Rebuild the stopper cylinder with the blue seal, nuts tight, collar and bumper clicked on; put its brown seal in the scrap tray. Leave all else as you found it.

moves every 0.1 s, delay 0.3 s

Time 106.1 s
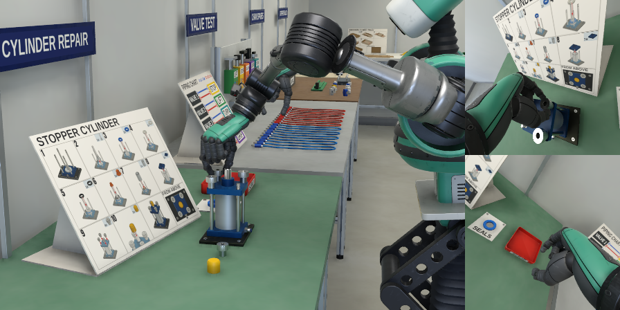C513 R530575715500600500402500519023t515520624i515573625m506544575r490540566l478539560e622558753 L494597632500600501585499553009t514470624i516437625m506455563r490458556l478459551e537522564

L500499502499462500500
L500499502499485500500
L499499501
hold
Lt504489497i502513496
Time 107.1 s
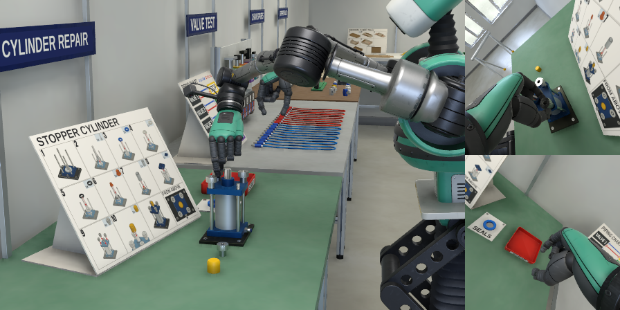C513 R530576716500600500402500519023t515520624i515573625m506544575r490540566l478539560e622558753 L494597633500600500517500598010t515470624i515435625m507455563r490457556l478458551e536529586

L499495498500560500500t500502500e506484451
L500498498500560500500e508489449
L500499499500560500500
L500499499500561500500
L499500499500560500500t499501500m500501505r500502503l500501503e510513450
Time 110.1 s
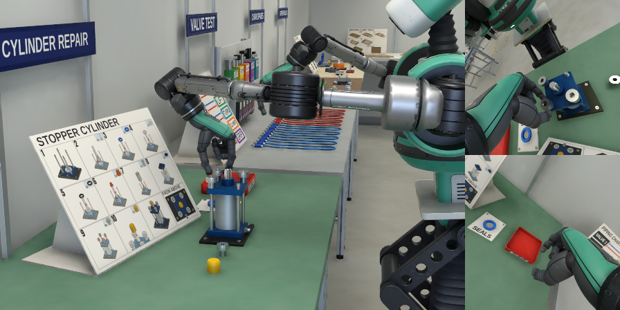C513 R529576716500600500402500519023t515520624i515573625m506544575r490540566l478539560e622558753 L493597633500600500400500497012t515473624i515435626m507457574r490460566l478461559e532547586

L499499497501441500500t502483495i503517494
L500499497501439500500t503484495m500500497r500500497l501500497e508494430
L500499497501439500500t504484495i503517494m500500497r500500497
L501499498501440500500m500500497l501500498e518485445
L501499498502445501500m500500497r500500497l500500498
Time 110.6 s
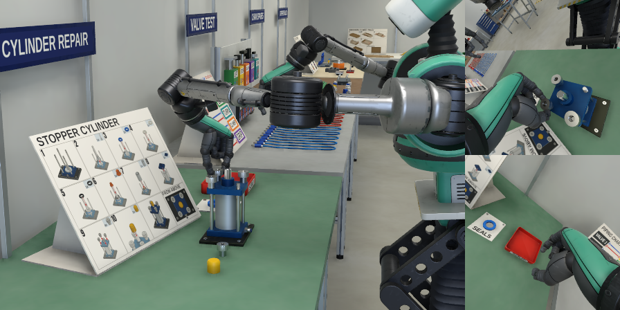C513 R529576716500600500402500519023t515520624i515573625m506544575r490540566l478539560e622558753 L493597633499600499431499427008t513470624i515437625m507457572r490460563l479461558e531547564

L501499498502451501500t506485496m500500497l500500498e516473472
L501499498501456500500
L502499499501459500500m500500497r500499497l500499498
L502499499500460501500
L502499499500460501500e503481507
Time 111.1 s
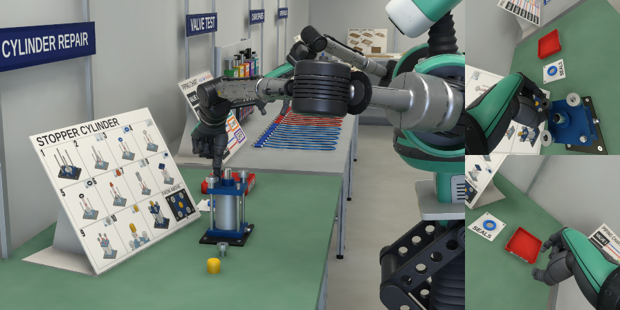C513 R529576716500600500402500519023t515520624i515573625m506544575r490540566l478539560e622558753 L493597632500600500524500403008t513470623i516437625m507456567r490460560l479460554e539538539

L502499500500459500500m500499498r500499499l500499498
L502499500500458500500
L502499501499454501500
L501499501499447501500r499498499e491484542
L501499502499441501500
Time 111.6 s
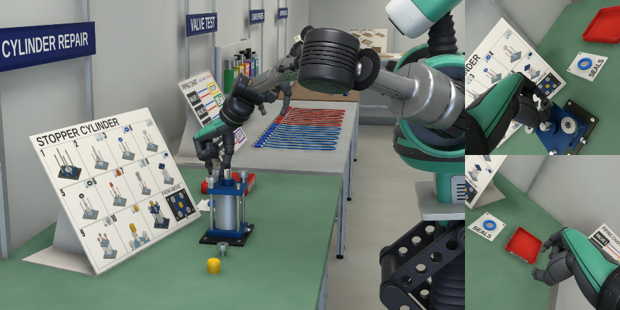C513 R529576716500600500402500519023t515520624i515573625m506544575r490540566l478539560e622558753 L493597632501600501584500445008t514470624i516437625m507456564r490459557l478459552e542527540

L501499503499439501500e490495556
L501500503499439501500e492502557
L501499503499439500500
L500499503500439500500e496514551
L500500503500440500500t506484495
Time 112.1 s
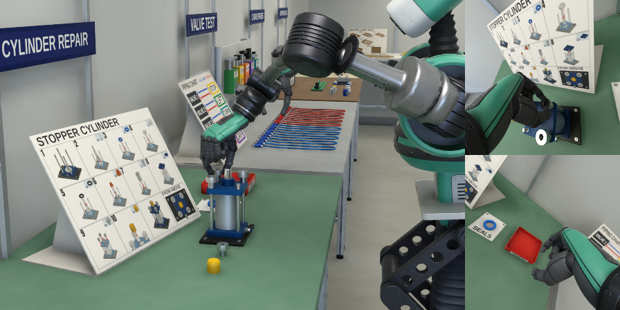C513 R530576715500600500402500519023t515520624i515573625m506544575r490540566l478539560e622558753 L493597632500600501590500543009t514470624i516438625m507455563r490457556l478459551e538521561

L500499503499451500500
L500499502499474500500
hold
L499499501500499500500
hold
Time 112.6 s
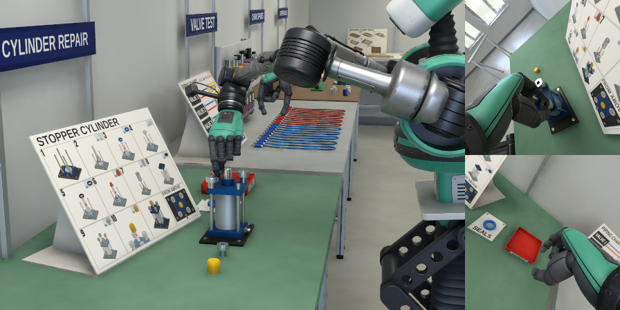C513 R530576716500600500402500519023t515520624i515573625m506544575r490540566l478539560e622558753 L494597632500600500514500599009t514470624i516437625m507455563r490457556l478459551e535529584

hold
L498499501500507500500t503492498i501510497
L498498501500516500500t500499500i500501500e502490492
L498496501500534500500t500501500i500499500
L498495500500550501500t500502500i501499500
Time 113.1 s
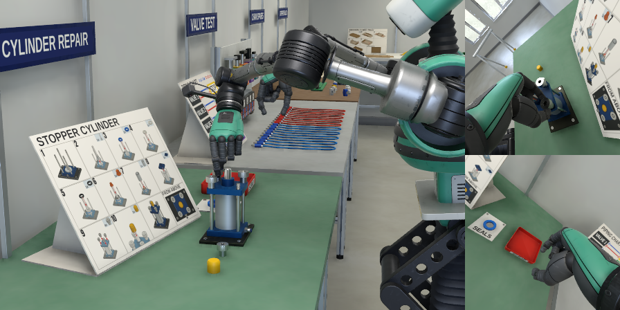C513 R530576716500600500402500519023t515520624i515573625m506544575r490540566l478539560e622558753 L494597632500600500512500599009t515470624i516437625m507455563r490457556l478459551e535530586

L498495499500559500500t500502500i501499500e504481457
L499496499500561500500t500502500i500499500e507483451
L500498499500560500500t500502500i500498500e508491447
L500499499500560500500t500502500
L500500499500560500500t500501500m500500501r500500501l500500501
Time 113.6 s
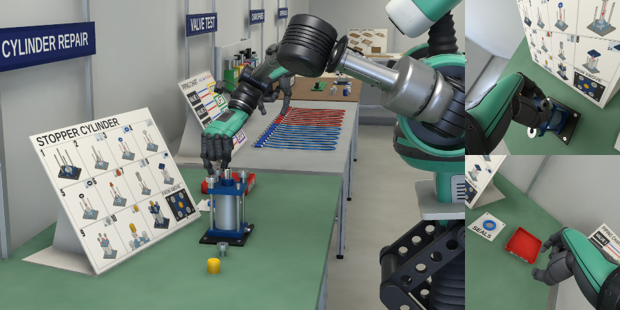C513 R529576716500600500402500519023t515520624i515573625m506544575r490540566l478539560e622558753 L493595633500600500580500561013t515473624i516434626m507455563r490457556l478459551e536522572

L500500499500559500500m500501505r500500503l500501503e510514452
L499500499500553500500m499500506r500501504
L499499499501546500500m499500506r500502507l501502506
L499499500501542500500l501500504e503515482
L499500500501540500500m500500502r500500503
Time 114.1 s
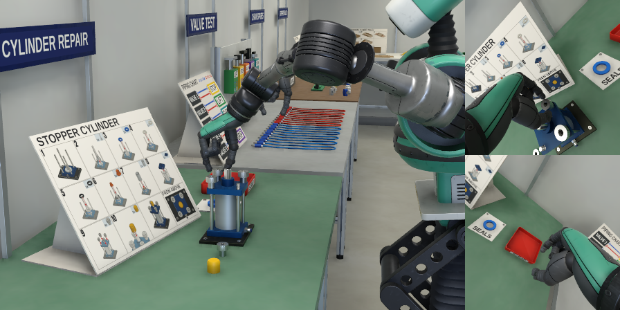C513 R529576716500600500402500519023t515520624i515573625m506544575r490540566l478539560e622558753 L493595632501600499594499466016t515475624i516432626m507456565r490457557l478459552e541524546

Re500500500 L499500500501540499500m500500502r500500502l500500502e494532494
L499501500500541499500m500500502r500500502l500501502
L499501499500544499500m500500502
L500500501500549499500m500500502
L501500501500554499500m500500502l501500501
